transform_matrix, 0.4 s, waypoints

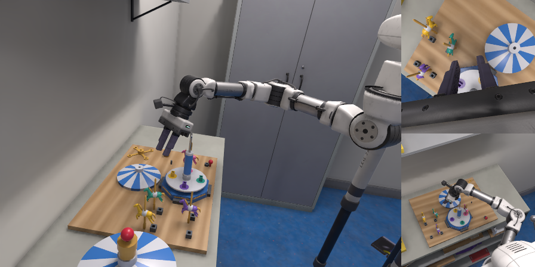R 839 -13 203, 29 31 -90, 73 -68 1, 30. Base. Camera 681 696 611, 6 -91 -42, -99 -12 12
matrix: 0.612 0.734 0.294 0.839 0.666 -0.679 0.309 -0.013 0.427 0.006 -0.904 0.203; gripper: 0.030
base: 0.000 0.000 0.000

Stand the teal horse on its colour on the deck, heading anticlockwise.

matrix: 0.556 0.790 0.257 0.834 0.723 -0.612 0.320 0.055 0.410 0.008 -0.912 0.164
